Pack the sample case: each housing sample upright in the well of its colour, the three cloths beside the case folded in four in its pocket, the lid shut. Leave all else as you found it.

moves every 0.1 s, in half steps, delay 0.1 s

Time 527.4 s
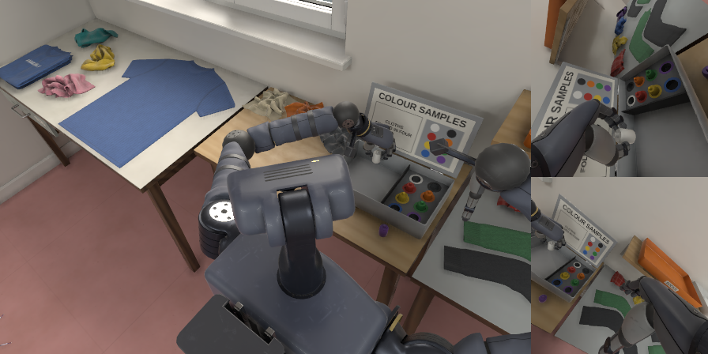C548 R598662367500600500565500576096t515488623i521606624m504606625r487607622l472604602e626634283 L571714452507595529403500524019t515472624i524437625m506438625r489458556l478458551e466681440

L545500483500530500500
L554500483500526500500
L565502482500524500500
L585504485500518500500
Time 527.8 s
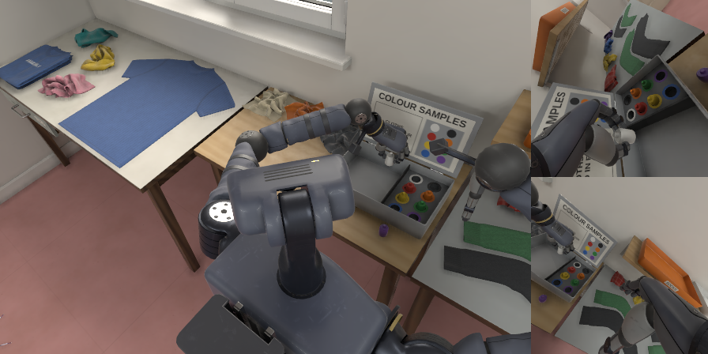C548 R598662367500600500565500576096t515488623i521606624m504606625r487607622l472604602e626634283 L581715449514595528410500544019t515472624i524437625m506438625r489458556l478458551e477682439

L596508488500514500500
L579516491501512499500e582490474
L551528494501508499500e551498480
L521546501501504499500e523518486
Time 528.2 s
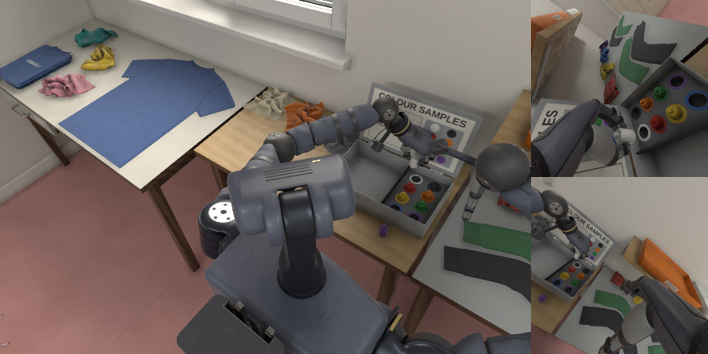C548 R598663367500600500565500576096t515488623i521606624m504606625r487607622l472604602e626634283 L600717446517595526417500556019t515472624i524437625m506438625r489458556l478458551e498681433

L504562501
L499552501
L500532500500500500500
L499514499
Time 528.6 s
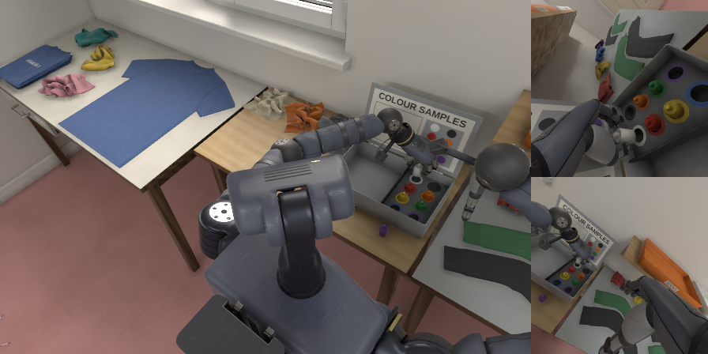C548 R598662367500600500565500576096t515488623i521606624m504606625r487607622l472604602e626634283 L602727446518595526418500557019t515472624i524437625m506438625r489458556l478458551e498685431

hold
hold
hold
L501502499
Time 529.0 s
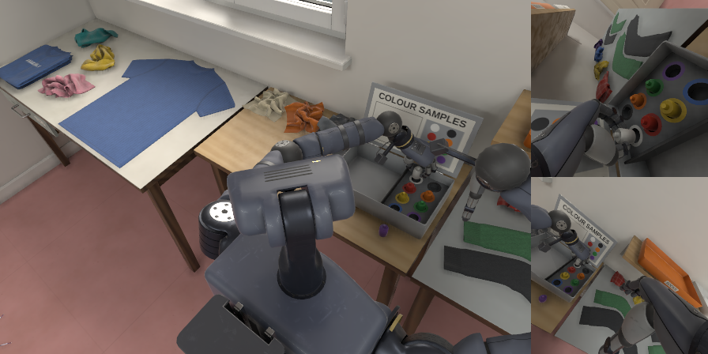C548 R598662367500600500565500576096t515488623i521606624m504606625r487607622l472604602e626634283 L601729446518595525418500557019t515472624i524437625m506438625r489458556l478458551e498686431

L503506497
L501508496
L500508497
L500506500
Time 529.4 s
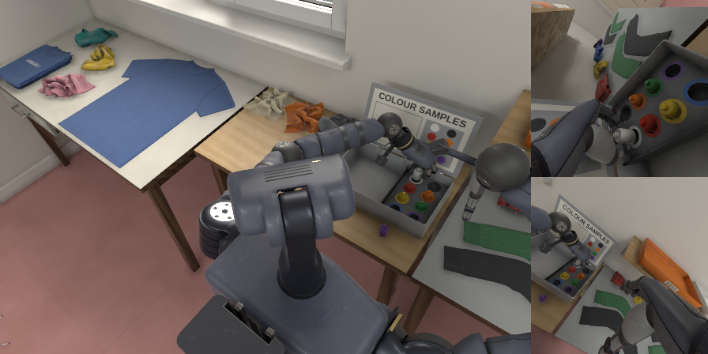C548 R598662367500600500565500576096t515488623i521606624m504606625r487607622l472604602e626634283 L602730445518595525418500557019t515472624i524437625m506438625r489458556l478458551e499687430

L500506500
L500506500
L500506500
L500506500
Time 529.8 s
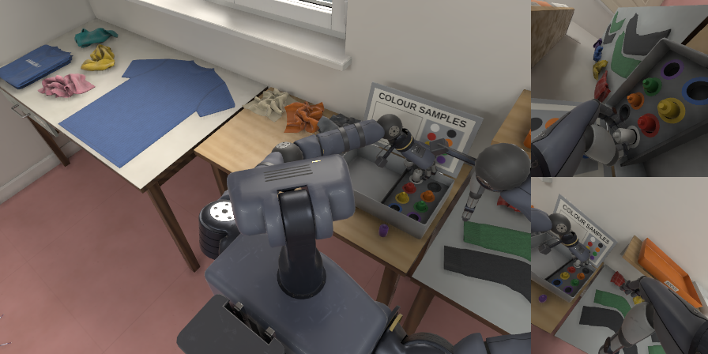C548 R598662367500600500565500576096t515488623i521606624m504606625r487607622l472604602e626634283 L602732445518595525418500557019t515472624i524437625m506438625r489458556l478458551e499687430

hold
L499504499
L500506500
L500506500
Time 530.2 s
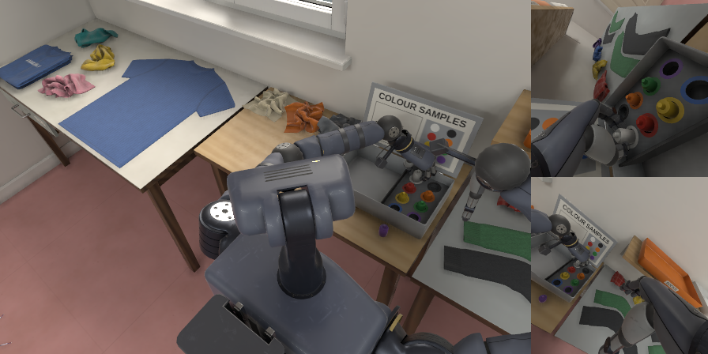C548 R598662367500600500565500576096t515488623i521606624m504606625r487607622l472604602e626634283 L602733445518595525418500557019t515472624i524437625m506438625r489458556l478458551e499688430

L500504500
hold
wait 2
L500500500t501494499i500503499m500503499
Lt500499500i500501500m500501500
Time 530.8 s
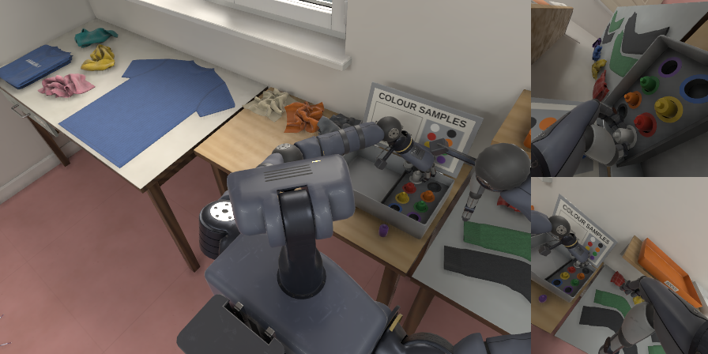C548 R598662367500600500565500576096t515488623i521606624m504606625r487607622l472604602e626634283 L602734445518595525418500557019t515472624i524437625m506438625r489458556l478458551e499689430

Lt500502500i500499500m500498500
Lt500503500i500497500m500497500
Lt500503500i500496500m500496500
Lt500503500i500496500m500496500
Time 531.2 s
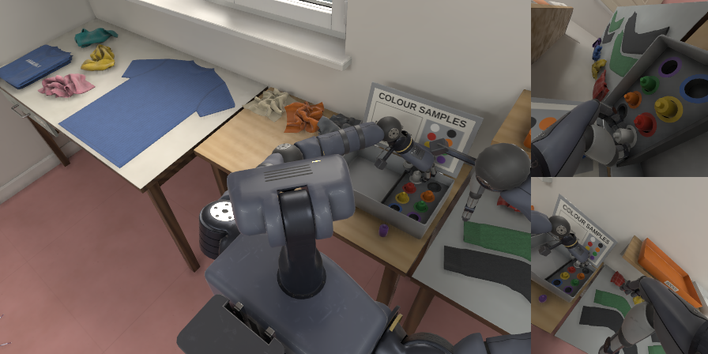C548 R598662367500600500565500576096t515488623i521606624m504606625r487607622l472604602e626634283 L602734445518595525418500557023t515475624i524436625m506437625r489458556l478458551e499689430

Lt500501500i500496500m500495500r500502503l500500502
Lr500502506l501502505
Lr501502506l501504505
Lr500500503l501502505
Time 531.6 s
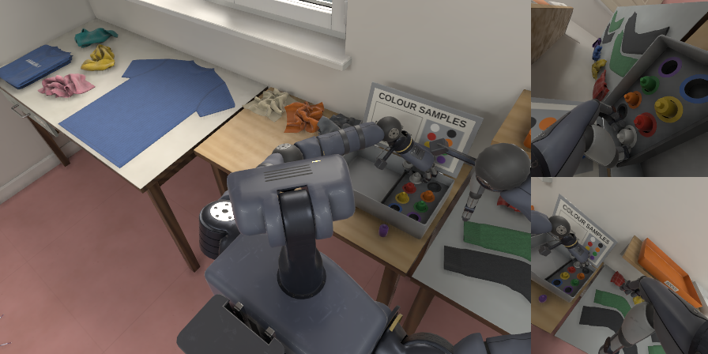C548 R598662367500600500565500576096t515488623i521606624m504606625r487607622l472604602e626634283 L602734445518595525418500557031t515477624i524431625m506431625r490459559l478458553e499689430

L500496500r500500502l500500503
L500488500r500500502l500500503
L500474500
L500462500r500500502
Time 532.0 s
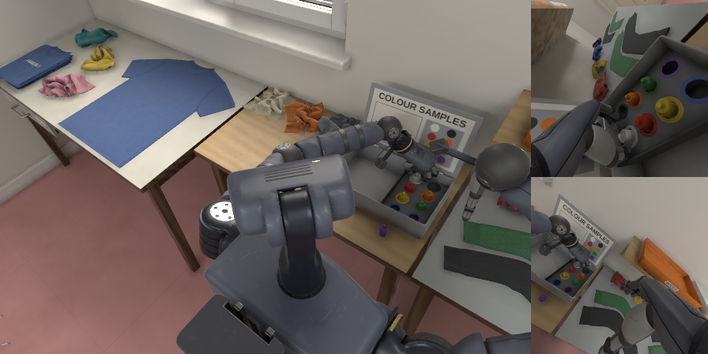C548 R598662367500600500565500576096t515488623i521606624m504606625r487607622l472604602e626634283 L602733445518595525418500557031t515477624i524431625m506430625r490460563l478460558e499688430

L499466499r500500502
L499482499r500500502
L499496501
hold
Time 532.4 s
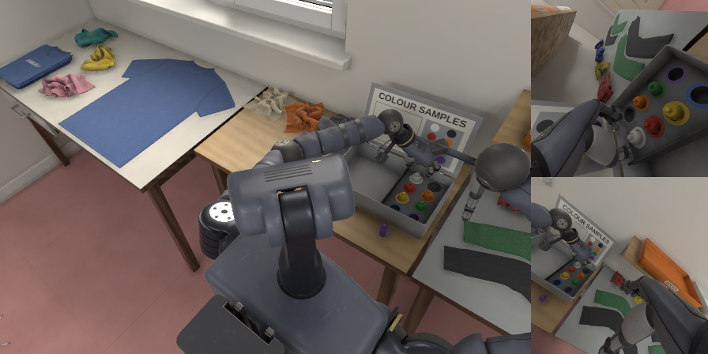C548 R598662367500600500565500576096t515488623i521606624m504606625r487607622l472604602e626634283 L602727445518595526418500557031t515477624i524431625m506430625r490460565l478461559e499686431

hold
L500490497i500499500m500499500
L499476496t500501500i500498500m500498500
L496458493
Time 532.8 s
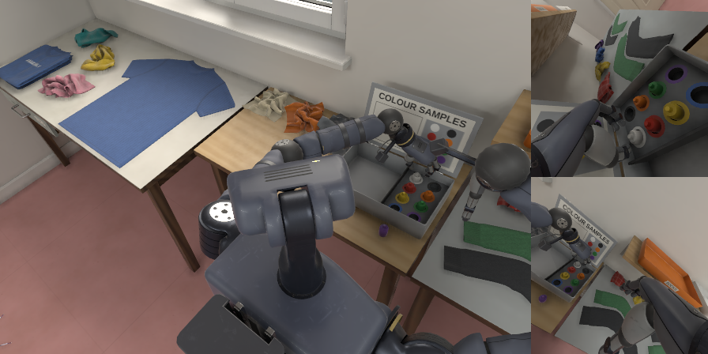C548 R598662367500600500565500576096t515488623i521606624m504606625r487607622l472604602e626634283 L602726445518595525418500557031t515477624i524430625m506430625r490460566l478461559e499685431

L489450492t500502500
L474460492499502501500e476480516
L459478493499504501500i500499500m500499500e459490519
L436490496499506501500e441500523
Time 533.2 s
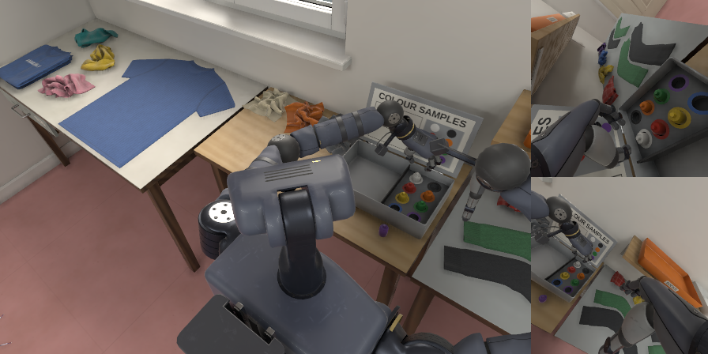C548 R598662367500600500565500576096t515488623i521606624m504606625r487607622l472604602e626634283 L599717443518595525418500557034t515478624i524429625m506429625r490460566l478461559e496681433

L421492498499508501500m500499500
L407494501496508501500
L400496499496506501500t500501500i500499500m500499500
L397496499497506503500
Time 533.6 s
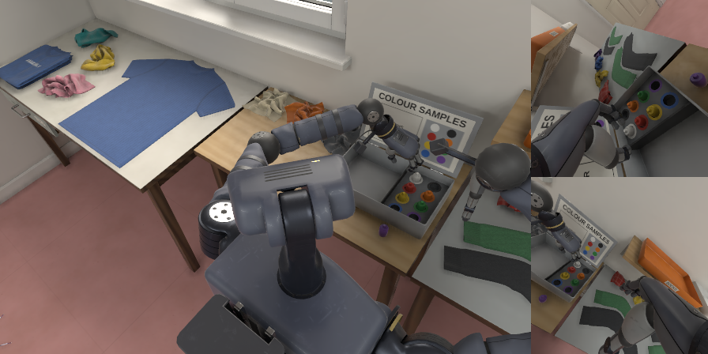C548 R598662367500600500565500576096t515488623i521606624m504606625r487607622l472604602e626634283 L583715443518596523421500561036t515478624i524428625m507428626r490460566l478461559e481682438

L398498498497508503500
L402500497499508501500
L404502495499506501500
L398504492497506503500e402490491
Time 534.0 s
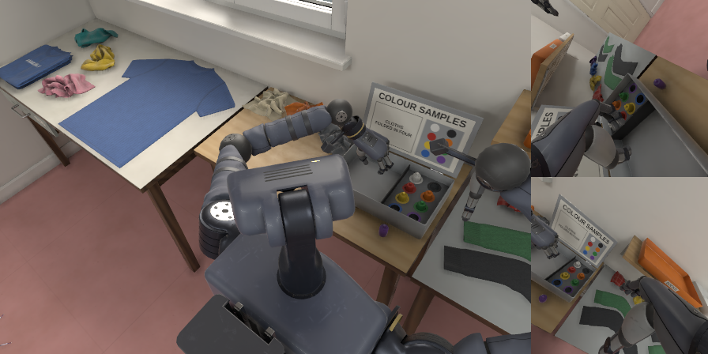C548 R598662367500600500565500576096t515488623i521606624m504606625r487607622l472604602e626634283 L559715442519596522424500565037t514479624i524427625m507427626r490460566l478461559e455684439

L394506491
L394510491499504501500
L400512491499506501500t501501500i500499500
L412514492499506501500
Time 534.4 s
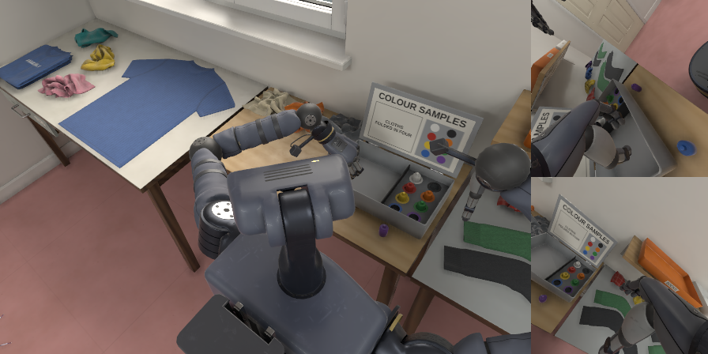C548 R598662367500600500565500576096t515488623i521606624m504606625r487607622l472604602e626634283 L540716440518596520426500567037t514479624i524427625m507427626r490460566l478461559e439681436

L431518494499506501500
L456526496499506501500
L479538499
L493562501
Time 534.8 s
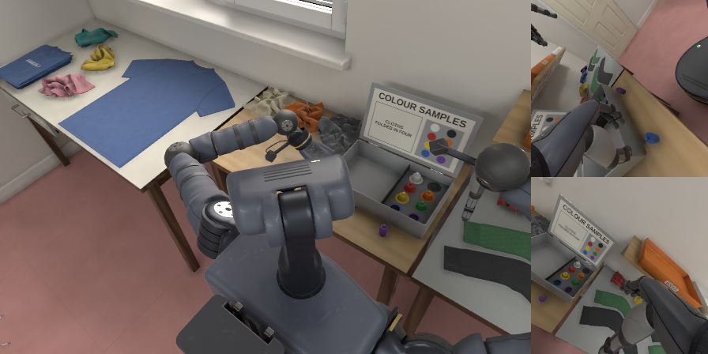C548 R597662367500600500565500576096t515488623i521606624m504606625r487607622l472604602e626634283 L525720439519596519429500571038t515480624i524426626m507427626r490460566l478461559e425679431

L499584501
L500584500
L500568500
L499546499
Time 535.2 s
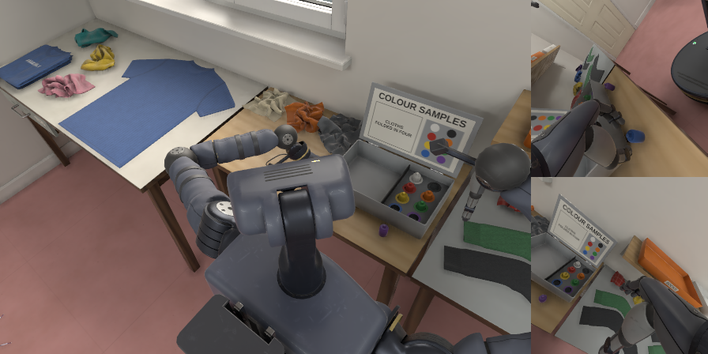C548 R598662367500600500565500576096t515488623i521606624m504606625r487607622l472604602e626634283 L524737439519597518430500571039t515480624i524426626m507427626r490460566l478461559e425684429

L500528500
L500512500
hold
hold
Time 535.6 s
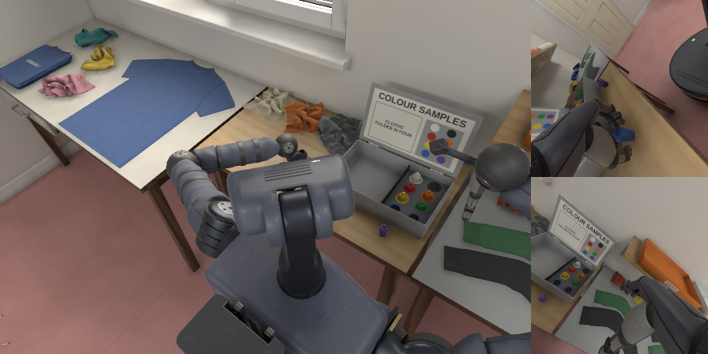C548 R598662367500600500565500576096t515488623i521606624m504606625r487607622l472604602e626634283 L524743439519597518430500571039t515480624i524426626m507427626r490460566l478461559e425686429

Lt500496500i500505500m500505500
Lt500495500
Li500506500m500506500
Lt500496500i500506500m500506500
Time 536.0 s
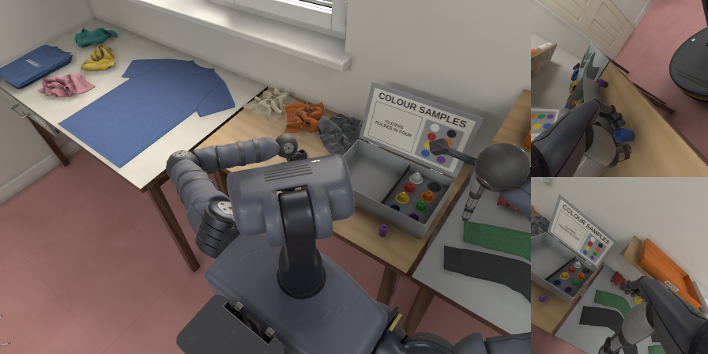C548 R598662367500600500565500576096t515488623i521606624m504606625r487607622l472604602e626634283 L524743439519597518430500571031t515476624i524430626m507431626r490460566l478461559e425686429

Lt500497500i500506500m500506500
Lt500497500i500506500m500506500
Lt499496500i500506500m500506500
Lt499501500i500506500m500501500
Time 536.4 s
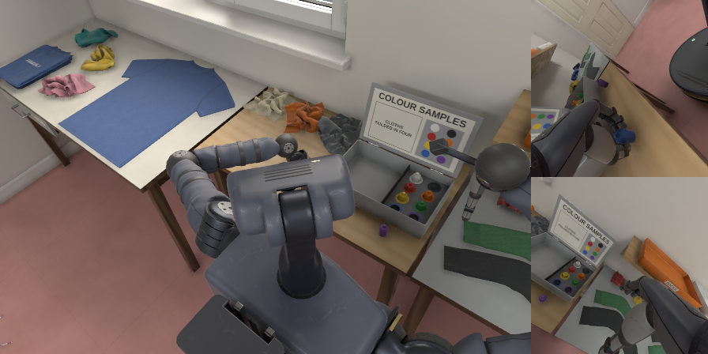C548 R598662367500600500565500576096t515488623i521606624m504606625r487607622l472604602e626634283 L524743439519597518430500571022t516474624i524437626m507437626r490460566l478461559e425686429

Lt500498500i499502500m500502499
Lt501492498i499502499m500504498r500500499l501500499
Lt502487497i499503498m499505498r500500497l501500497
Lt501490497i499503498m499504498
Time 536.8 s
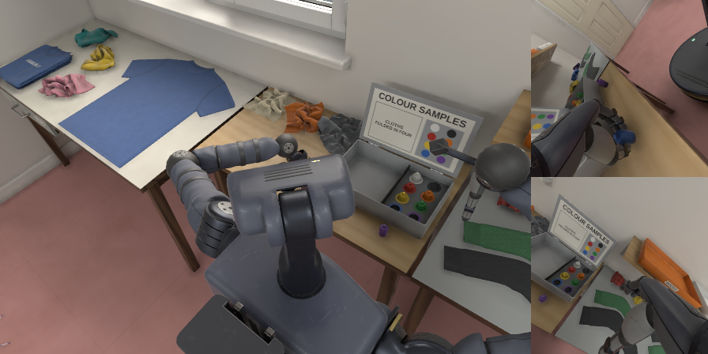C548 R598662367500600500565500576096t515488623i521606624m504606625r487607622l472604602e626634283 L524743439519597518430500571020t515474625i524439626m507438626r490460566l479461559e425686429

Lt501490498i499505499m500506498r500500497
Lm500506498r500500497l501500498
Li499506499l501499498
Lt501489498r500500497l501499498
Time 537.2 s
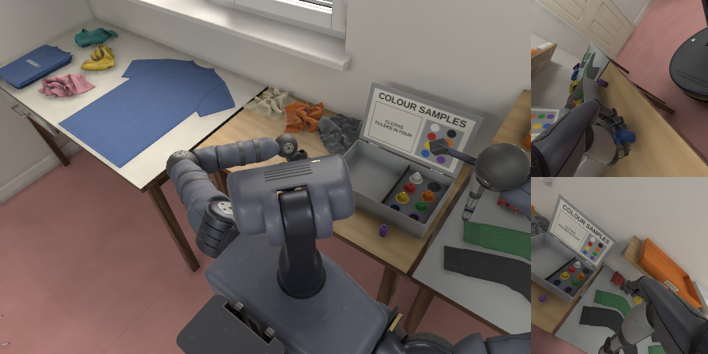C548 R598662367500600500565500576096t515488623i521606624m504606625r487607622l472604602e626634283 L524743439519597518430500571020t515473624i524439626m506439626r490460562l479461556e425686429

Lr500500497l500500498
Ll500500498
L500492500t501488497r500499497l500500498e501488504
L500480500e500490503
L500462500l500499499e497484503
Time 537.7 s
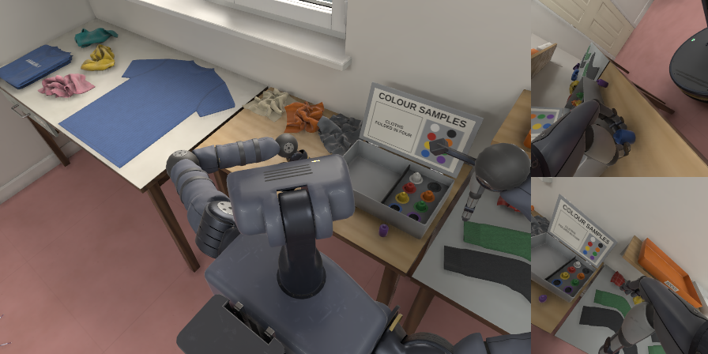C548 R598662367500600500565500576096t515488623i521606624m504606625r487607622l472604602e626634283 L524742439519597518430500571019t515473625i524439626m506439626r490460558l479460553e425685429

L501446499i499506498m500506498r499499499e497484503
L500424500t501488497l500499499e499478504
L500414500r500499499l500499499
L500420500t501487497r500498499
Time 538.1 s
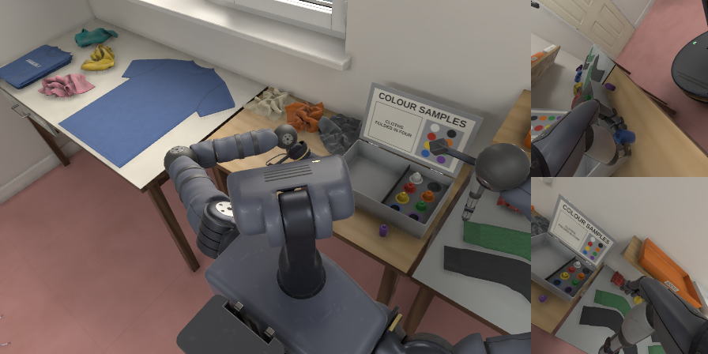C548 R598662367500600500565500576096t515488623i521606624m504606625r487607622l472604602e626634283 L524728439519596519430500571019t515473625i524439626m506439626r490459557l479459551e424680430

L506436497499498501500m499507497
L521458493499490501500
L542478485500482500500
L565490477500480500500
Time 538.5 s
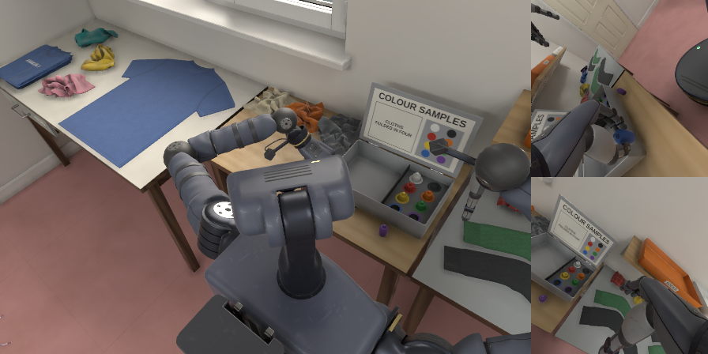C548 R597662367500600500565500576096t515488623i521606624m504606625r487607622l472604602e626634283 L526717438517597519427500569019t515473625i524439626m506439626r490457556l478459551e426678431

L585492468500480500500
L596494465500478500500
L599496465501478499500e588510525
L593498465501480499500
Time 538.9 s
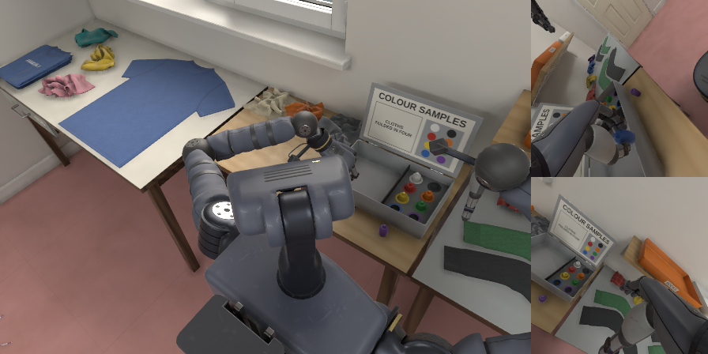C548 R598662367500600500565500576096t515488623i521606624m504606625r487607622l472604602e626634283 L545715432514597521417499555019t515473625i524439626m506439626r490457556l478459551e444682437

L589500464499482499500
L592502461499482499500
L594502461501482499500
L589504464501484499500
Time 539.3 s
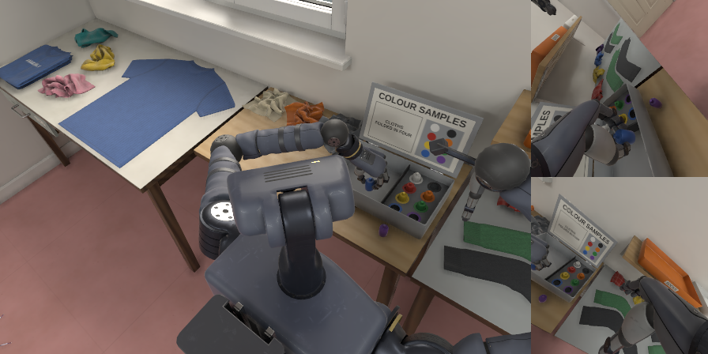C548 R597662367500600500565500576096t515488623i521606624m504606625r487607622l472604602e626634283 L562715425511597523411500545019t515473625i524439626m506439626r490457556l478459551e459684439

L575508470500484500500
L548516480500486500500
L524528490501490499500
L507546496501494499500
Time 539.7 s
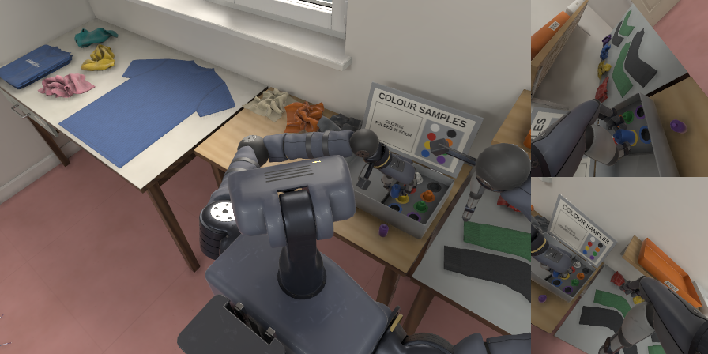C548 R598662367500600500565500576096t515488623i521606624m504606625r487607622l472604602e626634283 L578718418508597524406500533019t515473625i524439626m506439626r490457556l478459551e477687437

L501558499
L499550499
L499530499
L499512501
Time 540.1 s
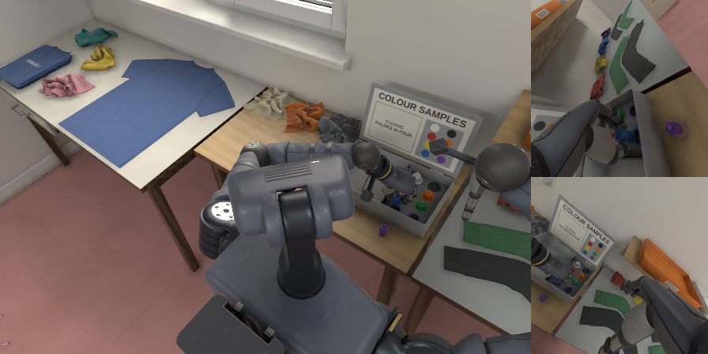C548 R598662367500600500565500576096t515488623i521606624m504606625r487607622l472604602e626634283 L578728418508597525405500532019t515473625i524439626m506439626r490457556l478459551e476692436

hold
L500500500
hold
Lt500487497m500506498
L500500497500508500500
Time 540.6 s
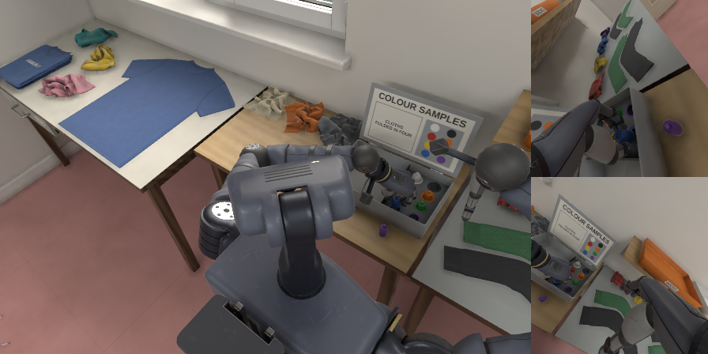C548 R598662367500600500565500576096t515488623i521606624m504606625r487607622l472604602e626634283 L578729418508597525405500532019t515473625i524439626m506439626r490457556l478459551e476692436

L500502494500514500500
L500504497500516500500e497492503
L500506497500516500500
L500504497500512500500
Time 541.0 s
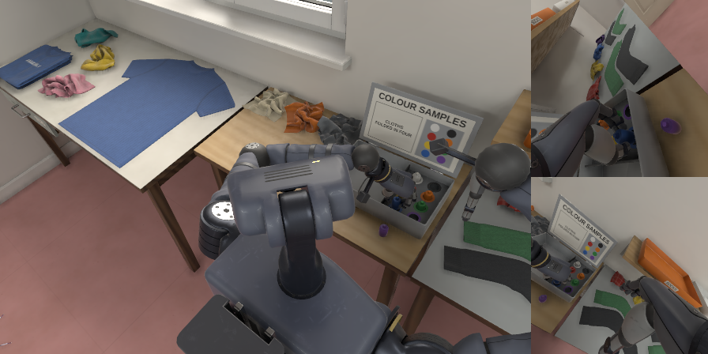C548 R598662367500600500565500576096t515488623i521606624m504606625r487607622l472604602e626634283 L578730417510597524409500540019t515473624i524439626m506439626r490457556l478459551e476691436

L500504497
L499504499500502500500
L500506500
L500506500
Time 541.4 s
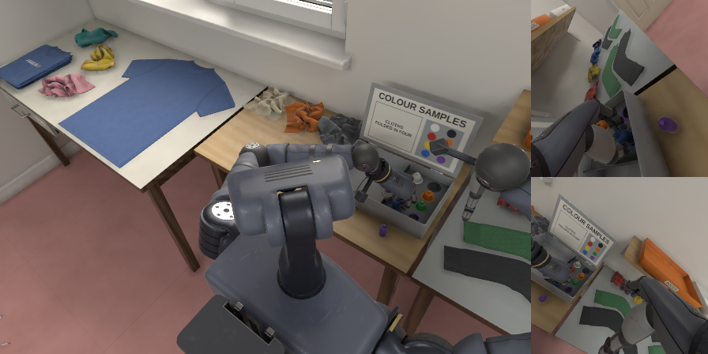C548 R598662367500600500565500576096t515488623i521606624m504606625r487607622l472604602e626634283 L578731417511597524410500544019t515473624i524439626m506439626r490457556l478459551e476691436

L500506500
L500506500
L500506500
L500506500
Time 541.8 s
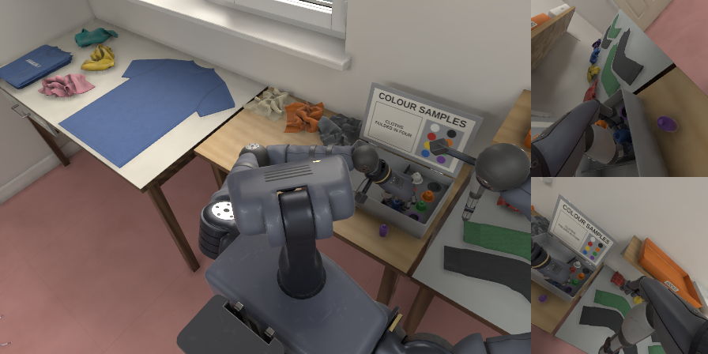C548 R598662367500600500565500576096t515488623i521606624m504606625r487607622l472604602e626634283 L579732417511597524410500544019t515473624i524439626m506439626r490457556l478459551e475692436

L499506499
L499504499
L500504500
hold
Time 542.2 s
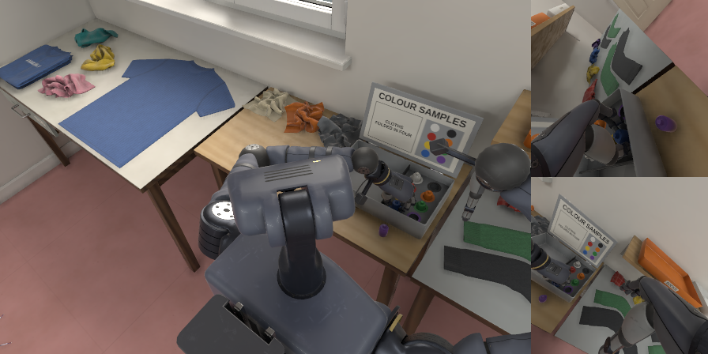C548 R598662367500600500565500576096t515488623i521606624m504606625r487607622l472604602e626634283 L578733417511597524410500544019t515473624i524439626m506439626r490457556l478459551e475692436

hold
hold
Lt501494499i500503499m500503499
Lt500499500i500501500m500501500
Lt500501500i500498500m500498500
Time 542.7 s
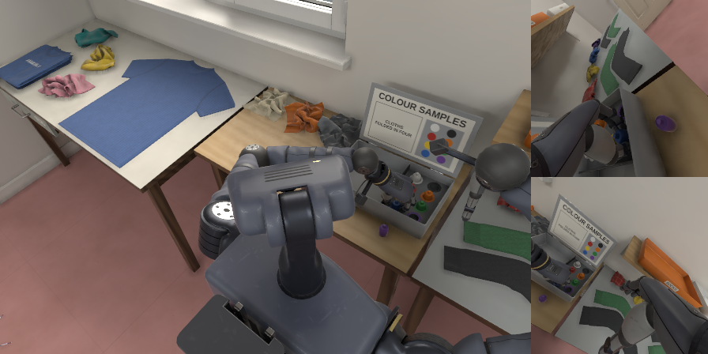C548 R598662367500600500565500576096t515488623i521606624m504606625r487607622l472604602e626634283 L579734417511597524410500544020t515473625i524439626m506438626r490457556l478459551e475693436

Lt500502500i500497500m500497500
Lt500503500i500496500m500496500
Lt500505500i500492500m500492500r500501502l500501501
Lt500502499m500494499r500503503l501503503
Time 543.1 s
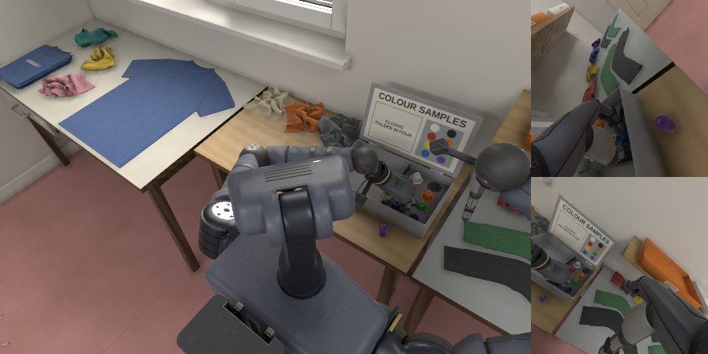C548 R598662367500600500565500576096t515488623i521606624m504606625r487607622l472604602e626634283 L579733417511597524410500544028t514477625i524434626m506433626r490457556l478459551e475693436

Lt501500500i500496500r500502506l500502505
Lr500501504
Lr500500503l500500503
L500496500t500499500r500500502l500499503
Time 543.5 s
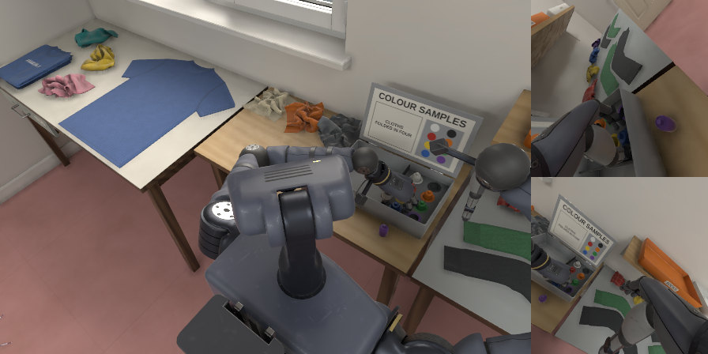C548 R598662367500600500565500576096t515488623i521606624m504606625r487607622l472604602e626634283 L579733417511597524410500544033t515477625i524430626m506430625r490459561l478461556e475693436

L500488500m500501500r500500502
L500476500r500500502l501500502
L500462500r500500502
L500466500r500500502l501500501
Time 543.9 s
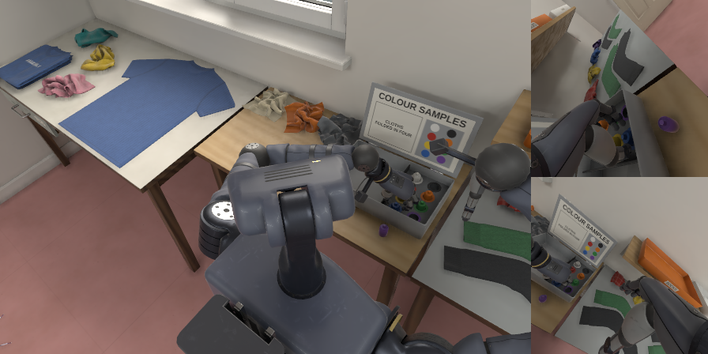C548 R598662367500600500565500576096t515488623i521606624m504606625r487607622l472604602e626634283 L579730417511597524410500544032t515477625i524430626m506430625r490460564l478460558e476691436

L500482500r500500502l500500501
L499496499
hold
hold
R499502501500498500500 L500490500m500499500
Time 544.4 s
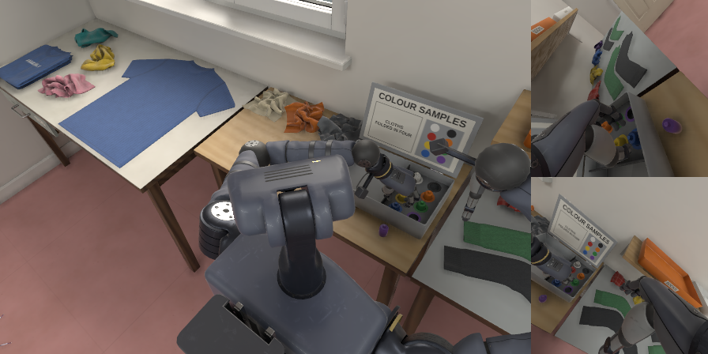C548 R598662367500600500565500576096t515488623i521606624m504606625r487607622l472604602e626634283 L578726417511597524410500544031t515477625i524430626m506430625r490460566l478461560e476689437

R499502501501494499500t500501500r500499500l500499500 L500478500t500501500i500499500
R496506501504490499500t500505502i500497501m500498500 L500458500
R494508503507488499500t500502501i500498501m500497500r500497500l500499501 L500442500t500502500m500498500
R494510506508484497500r500498500 L499440501497494500500t500501500
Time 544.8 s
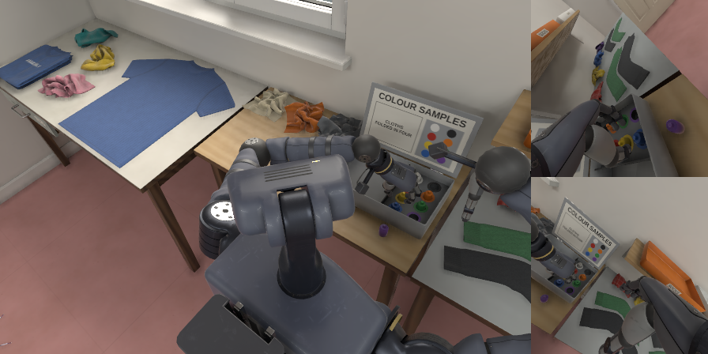C548 R597664368501600502561498579096t515490624i521604625m504605625r487606622l472603602e626635282 L578720417511596524410500544033t515477625i524429626m506430625r490460566l478461560e476687437

R493510507508482494500t500501500i500498500m500497500r500497500l500498501 L493448504494486500500t500501500i500499500
R492512509508480494500t500505501i500498500m500499500l500498501 L479458513494478500500t500501500
R492512509508480497500t500502500i500498500m500497500r500498500 L465462522494476500500t500502500i500498500m500499500
R493512507508480497500t500505501i500502499m500499500l500499501 L451466527493476501500e453476510
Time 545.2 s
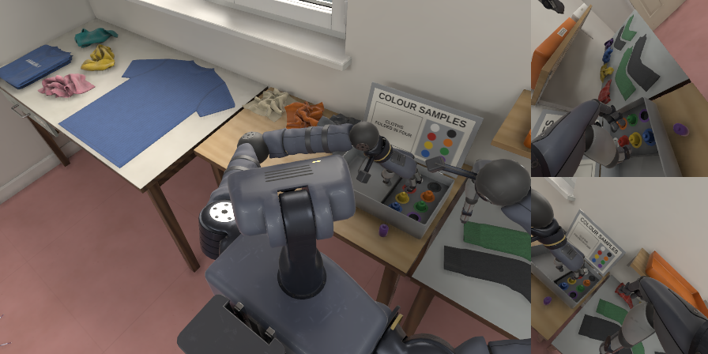C548 R596666370504600508549491587092t515493624i521598627m504603625r488602622l472601604e627638280 L575710419509597522406501534035t515478625i524428626m506428625r490460566l478461560e476683439

R492512506510480496500t500501500m500497500r500497500l500501500 L441470534493474501500m500498500
R492514506510480496500i500503498l500499500 L432472540496474501500
R493514507508480497500t500500499m500496500r500497500l500497501 L423474545496474501500t500501500i500498500
R493512507508482497500 L416476549493474501500m500499500
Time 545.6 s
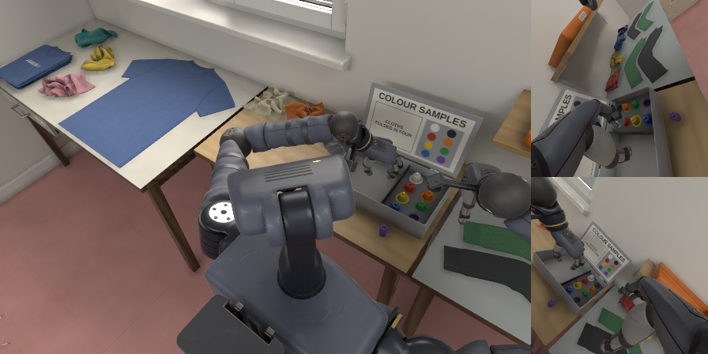C548 R594669371504599515536484592087t515495625i521596627m504600625r488600622l472600605e628643277 L562703426505598519401502516038t515480625i524427626m506426625r490460566l478461560e464679440

R493512507508482497500t500502500m500497500r500497500l500499501 L411480550493476501500t500502500m500499500
R493512507510480496500r500498500 L409480550493476501500
R493512507510480496500t500506501i500507498r500497500l500501500 L409482550493474501500t500502500i500499500m500498500
R493512507508480497500t500518501i501500500m500496500 L410484549493474501500
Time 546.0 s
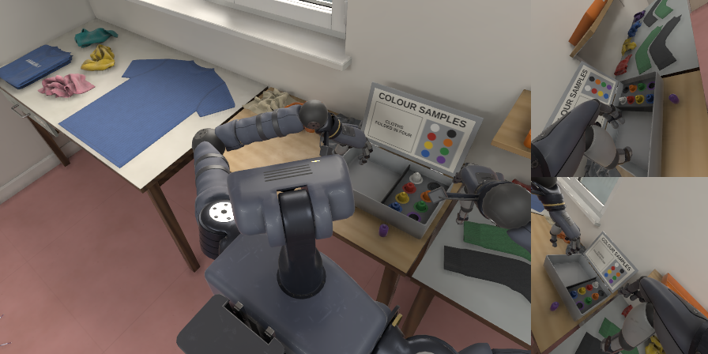C548 R593671373505597522522477595084t515497624i521595627m504596625r488597622l472597606e629647273 L543699437501599514400502497041t515481625i524425626m506425625r490460566l478461560e445676439

R493512507508480497500t500503500i500501498m500497500r500497500l500498501 L413484546493476501500t500502500i500498500
R493514507510480496500t499500500i500501499m500499500r500499500e498512482 L417482545493476501500
R494514506510482496500t500507500i500499500m500495500r500497500l500498501 L423484542496474501500m500499500
R494512506508482497500t500497499i500499499m500498500 L430484537496474501500
